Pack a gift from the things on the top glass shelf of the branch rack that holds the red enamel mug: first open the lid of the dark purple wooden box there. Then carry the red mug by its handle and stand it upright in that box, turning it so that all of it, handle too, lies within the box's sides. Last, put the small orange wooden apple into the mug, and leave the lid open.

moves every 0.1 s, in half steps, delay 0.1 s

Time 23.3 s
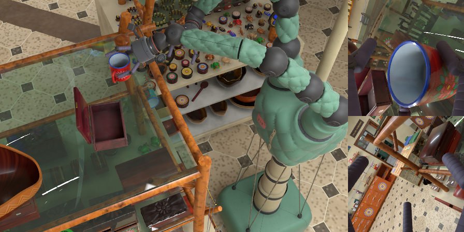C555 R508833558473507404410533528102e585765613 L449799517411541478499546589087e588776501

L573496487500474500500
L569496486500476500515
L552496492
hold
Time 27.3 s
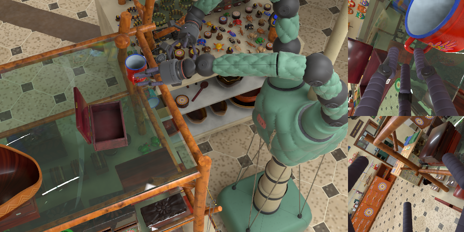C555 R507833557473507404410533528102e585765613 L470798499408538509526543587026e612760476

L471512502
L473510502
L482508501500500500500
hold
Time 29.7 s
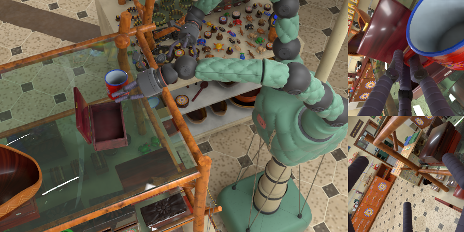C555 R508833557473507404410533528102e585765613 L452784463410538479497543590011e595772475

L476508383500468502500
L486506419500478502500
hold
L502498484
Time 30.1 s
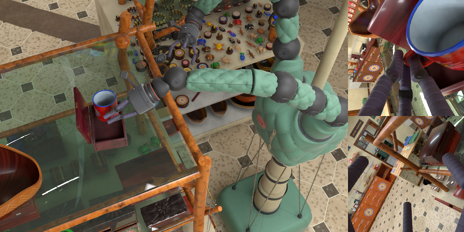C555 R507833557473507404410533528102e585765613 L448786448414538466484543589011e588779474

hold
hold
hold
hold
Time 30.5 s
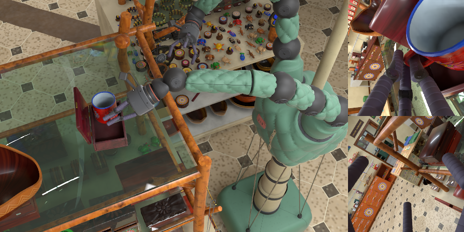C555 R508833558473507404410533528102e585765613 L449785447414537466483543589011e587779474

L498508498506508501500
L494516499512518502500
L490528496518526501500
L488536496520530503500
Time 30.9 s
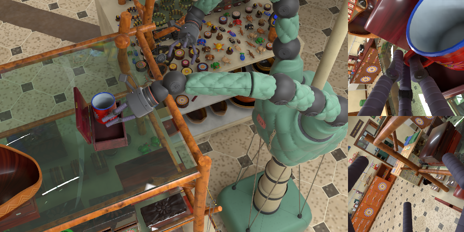C555 R508833558473507404410533528102e585765613 L447788447412539474490539592011e587781472

L493546495516522502500
L498554498
L504550501504506501500
L506540501500502500511
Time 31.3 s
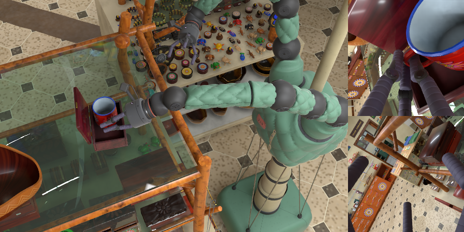C555 R508833557473507404410533528102e585765613 L445797447409539485499532595011e588782467

hold
L506510499
hold
hold
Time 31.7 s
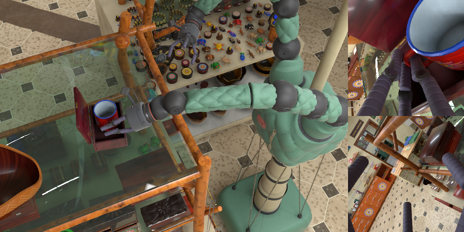C555 R508833558473507404410533528102e585765613 L445800447409539485499533595022e588782467

hold
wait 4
L508496499
hold
hold
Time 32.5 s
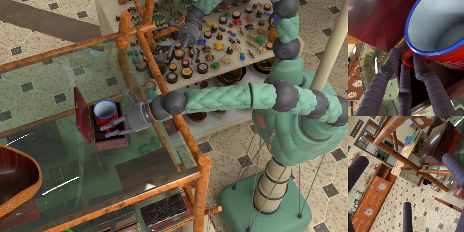C555 R508833557473507404410533528102e585765613 L446800447409540485499533595022e588781467

hold
hold
L528484502
L553472508
L581456525500504500500
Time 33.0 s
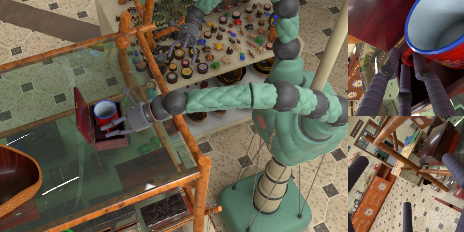C555 R508833557473507404410533528102e585765613 L446800447409540485499533595022e589781467

L594452547498506498500
L579456579499512496500
L550470607497516493524
L517484628495520493500
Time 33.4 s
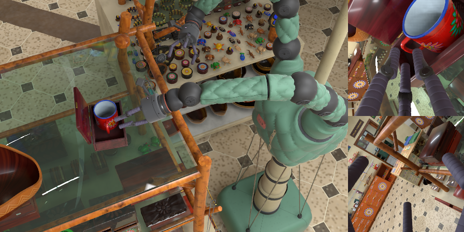C555 R508833557473507404410533528102e585765613 L460792455409540489503533594022e604767467

L497492637495520495540
L489496640494520497540
L489496638494520497540
L493496639494520497540
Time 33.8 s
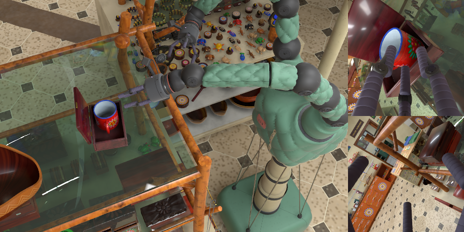C555 R507833558473507404410534528102e585765613 L459791477409542497514536592051e602766475

L495494637496520499533
L497496639496520499500
L497500639496520499500
L501500640494522501500
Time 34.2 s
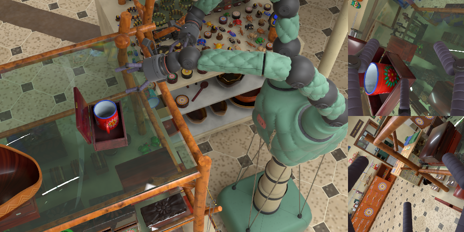C555 R508833557473507404410533528102e585765613 L458791500410543506524538589094e599767483

L503500638494522501500
L505500638495520503500
L509502637495520503500
L509504639495520503500
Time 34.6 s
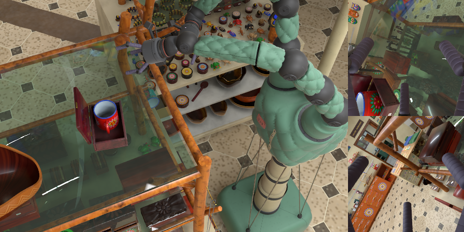C555 R508833558473507404410533528102e585765613 L457792523411543515534541584094e596769491

L511502635495520503500
L511504627495518503500
L511502609497516504500
L511502573
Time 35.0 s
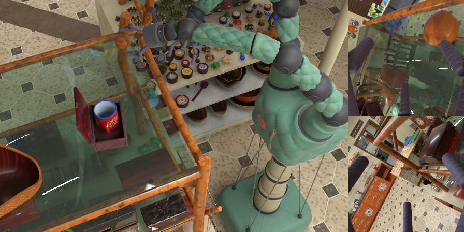C555 R508833558473507404410533528102e585765613 L458792542412543522541544580094e594770498

L508500538500506502500
L507498509
hold
hold
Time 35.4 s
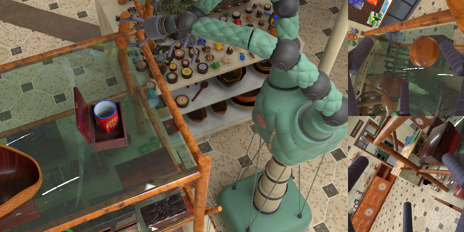C555 R508833557473507404410533528102e585765613 L458793552413542526544545577094e593771502

hold
L491518505
L476536509
L464548511
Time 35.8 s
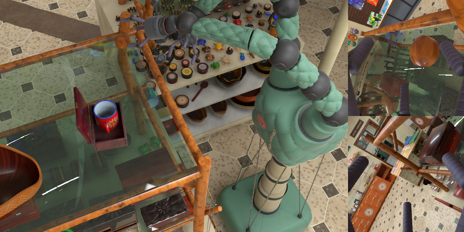C555 R508833557473507404410533528102e585765613 L458794552413542526545545577094e591773503

L460542510498500500500
L462528508
L469518507500500500460
L479510505
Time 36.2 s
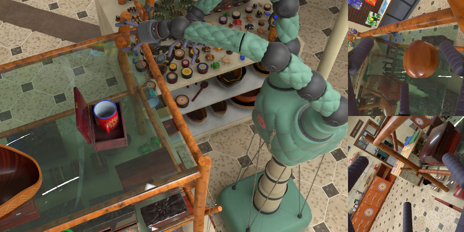C555 R507833558473507404410534528102e585765613 L451801554413543526545545577094e586778506

L488504502
hold
hold
L504498499
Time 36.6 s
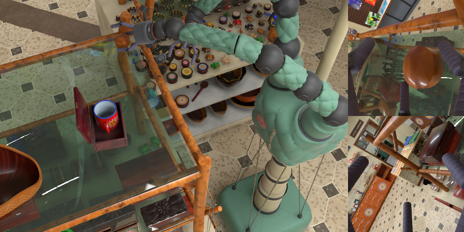C555 R508833557473507404410533528102e585765613 L448803555413542526545545577086e583783508

hold
hold
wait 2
L507468497
L506440487500498502500
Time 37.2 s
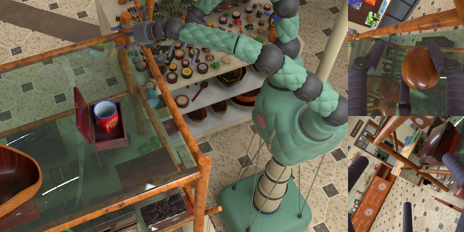C555 R508833557473507404410533528102e585765613 L447803555413542526545545577067e583783508

L504416460499494504500
L501414427499490504500
L499420399501486506500
L498426380501484508500
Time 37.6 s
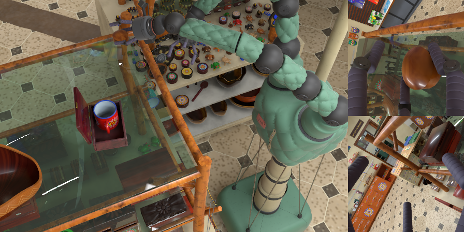C555 R508833558473507404410533528102e585765613 L447791548412541523541546578067e583782506

L497432374500482510500
L497436372500482510500
L497440374500482510500
L498446370501482508500
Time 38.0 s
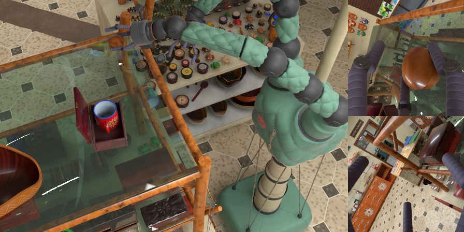C555 R508833557473507404410533528102e585765613 L446781528408536514532548582067e585779498

L498456368501480508500
L497466362501480508500
L497480360500480510500
L497492360500482510500
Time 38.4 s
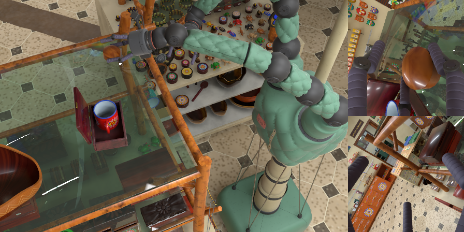C555 R508833558473507404410533528102e585765613 L445775510406533506522548585067e586778493

L497502362500482510500
L499512362501482508500
L499518364501482508500
L498522366501482508500
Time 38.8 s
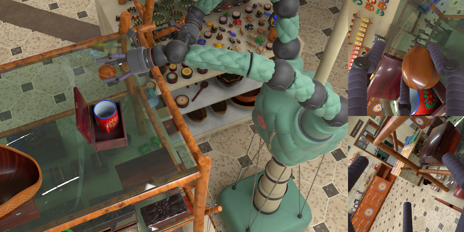C555 R508833557473507404410533528102e585765613 L443775485404527495509549587067e588777482

L499522376501484508500
L500520393499486508500
L501512427499490506500
L504504462
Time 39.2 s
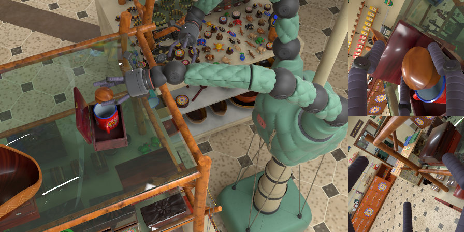C555 R508833557473507404410533528102e585765613 L442779465404523487500549587067e588779475

hold
hold
hold
hold
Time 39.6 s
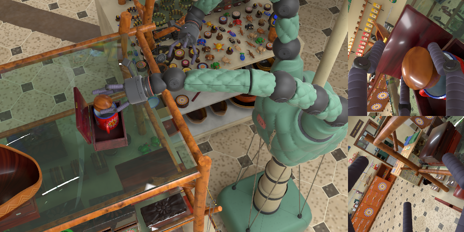C555 R508833558473507404410533528102e585765613 L442780463404522485498549587067e588779475

L507510497
L507520495
L507532497
L507532497500500500513
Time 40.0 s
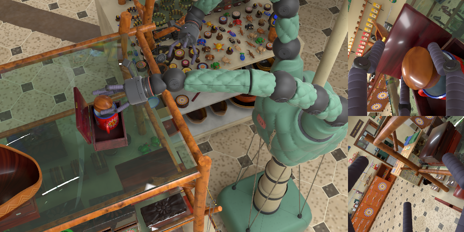C555 R508833557473507404410533528102e585765613 L442782462404522485498549587067e588779474

L506522499
hold
hold
hold
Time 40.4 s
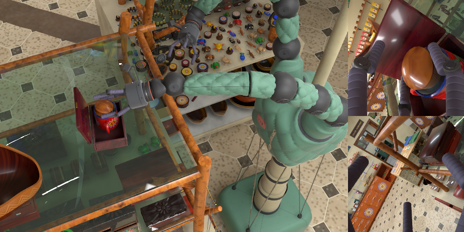C555 R508833557473507404410533528102e585765613 L442786462404522485498549587068e588779474

hold
hold
hold
hold
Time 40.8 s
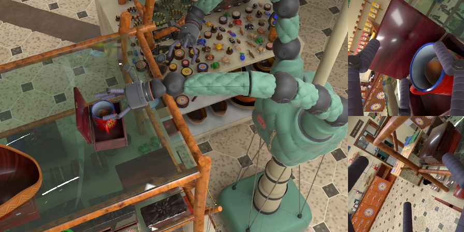C555 R508833557473507404410533528102e585765613 L442786462404522485498549587080e588779474

L506498499
hold
hold
hold
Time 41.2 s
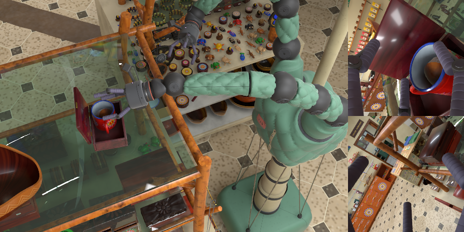C555 R508833557473507404410533528102e585765613 L442786462404522485498549587080e588779474

hold
hold
L538490504
L573482509500500500509
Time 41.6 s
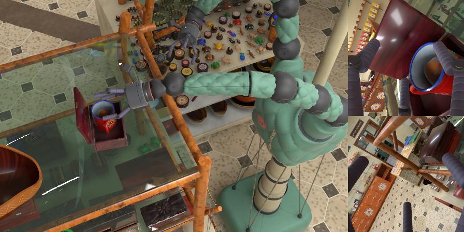C555 R508833557473507404410533528102e585765613 L442786462404522485498549587080e589778473

L609464515e598420483
L629452518502500500517e614416483
L637444519
L635442519500500500511
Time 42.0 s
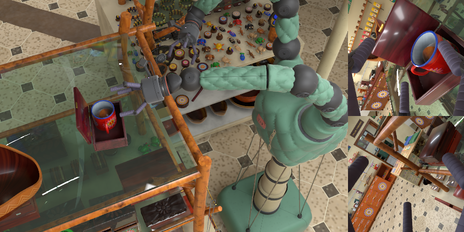C555 R508833557473507404410533528102e585765613 L460779465404522485498549587097e607765471

L623446517
L605454514
L573470511500500498500
hold
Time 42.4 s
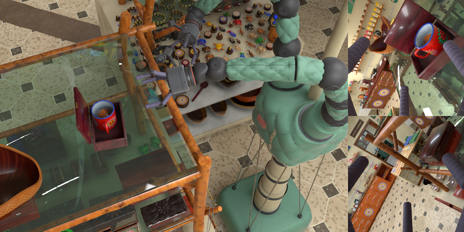C555 R508833558473507404410533528102e585765613 L478771468403521485498549587102e624757469

L516494500
hold
hold
hold
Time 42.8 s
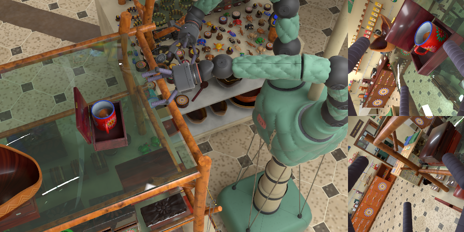C555 R507833557473507404410533528102e585765613 L479771468404522485498549587102e625756469

hold
hold
hold
hold
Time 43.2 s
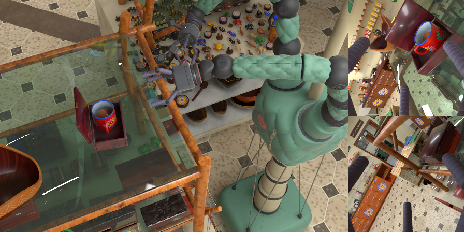C555 R508833557473507404410533528102e585765613 L479771468404522485498549587102e626756469

hold
hold
hold
hold
hold
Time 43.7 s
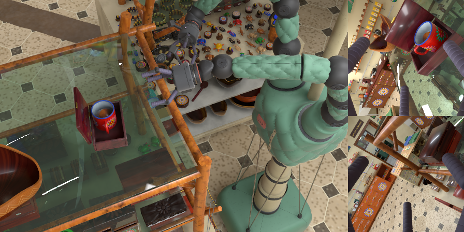C555 R508833557473507404410533528102e585765613 L479771468404522485498549587102e626756469

hold
hold
hold
hold
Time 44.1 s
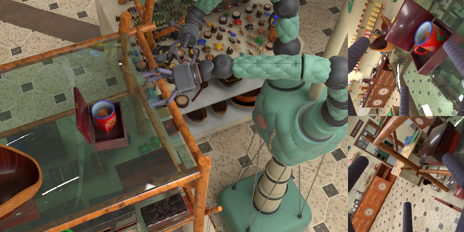C555 R508833557473507404410533528102e585765613 L479771468404522485498549587102e626756469

done
